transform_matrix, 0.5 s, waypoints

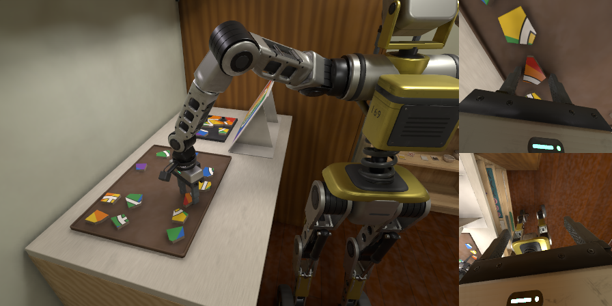R 321 -118 1258, 0 0 -100, 0 -100 0, 110. L -70 588 887, 0 0 -100, 67 74 0, 56. Base. Camera -667 423 1441, 84 5 -54, 5 -100 0
right matrix: 1.000 -0.002 -0.002 0.321 -0.002 -1.000 0.001 -0.118 -0.002 -0.001 -1.000 1.258; gripper: 0.110
left matrix: -0.740 0.672 0.002 -0.070 0.672 0.740 0.001 0.588 -0.001 0.002 -1.000 0.887; gripper: 0.056
base: 0.000 0.000 0.000

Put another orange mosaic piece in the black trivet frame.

left matrix: -0.740 0.672 0.002 -0.070 0.672 0.740 0.002 0.588 -0.001 0.003 -1.000 0.894; gripper: 0.036
